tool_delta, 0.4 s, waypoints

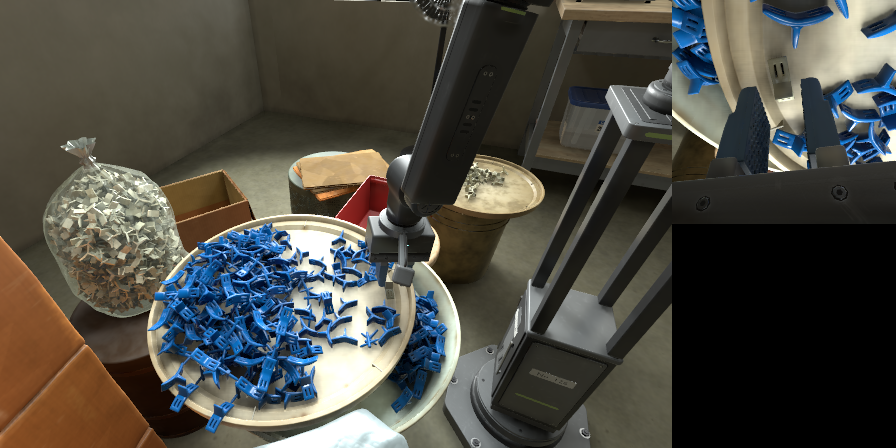R 87 431 418, -7 100 -2, -99 -7 -8, 25. Camera 1086, -1 61 79, 100 2 0

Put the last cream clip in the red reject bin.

R504499519499500499500
